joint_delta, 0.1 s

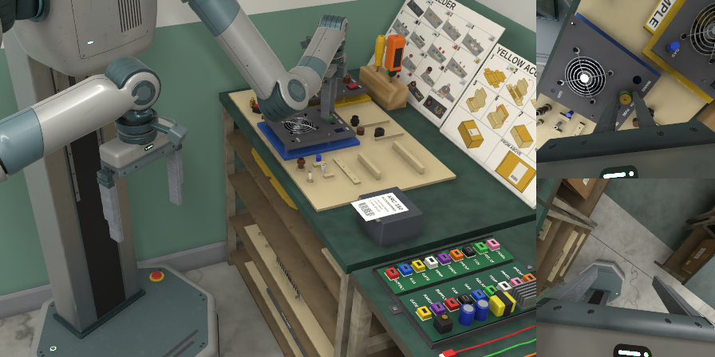R joints 67 49 -68 129 -100 102 -104, 468 -232 300, 0 0 -100, 0 -100 0, 128. L joints 39 6 95 106 -40 -104 -93, 252 638 71, 1 0 -100, -26 97 0, 33. Torso joints 840. Base. Camera 1230 -819 1027, -52 64 -57, 77 64 1

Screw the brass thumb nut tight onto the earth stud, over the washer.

L580510571502432570767500
